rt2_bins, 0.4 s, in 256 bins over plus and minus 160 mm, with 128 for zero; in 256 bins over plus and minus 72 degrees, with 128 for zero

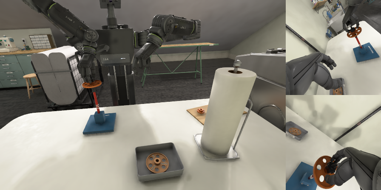R 416 -86 278, 0 0 -100, 97 -22 0, 38, tips 12 14 104, 20 65 105, 5 65 105, -9 34 56, -18 33 50. L 500 162 323, 0 0 -100, -49 87 0, 38, tips 13 -14 105, 20 -64 106, 5 -64 105, -9 -34 56, -18 -32 50. Base. Camera 1041 133 487, -89 4 -45, 7 100 -4

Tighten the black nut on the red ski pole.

0 129 128 128 128 128 124 166 128 132 128 128 122 128 128 123 128 128 128 128 128 128 128 128 128 128 128 128 128 134 128 128 128 128 128 128 128 128 128 128 128 128 128 128 128 128 128 128
